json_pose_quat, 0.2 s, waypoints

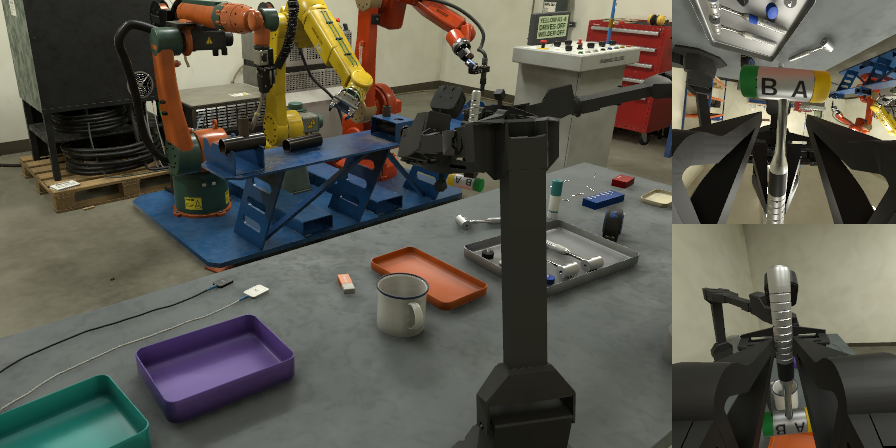R 432 20 307, -4 99 10, 100 5 -4, 15. L 431 39 238, 8 -93 -37, 99 10 -5, 40. Camera -165 997 582, 64 -66 -39, -72 -70 1
{"right": {"position": [0.432, 0.020, 0.307], "rotation": [0.547, -0.474, -0.473, -0.503], "gripper": 0.015}, "left": {"position": [0.431, 0.039, 0.238], "rotation": [0.402, 0.546, 0.623, -0.390], "gripper": 0.040}}

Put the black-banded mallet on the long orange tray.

{"right": {"gripper": 0.005}, "left": {"rotation": [0.403, 0.546, 0.623, -0.389], "gripper": 0.021}}
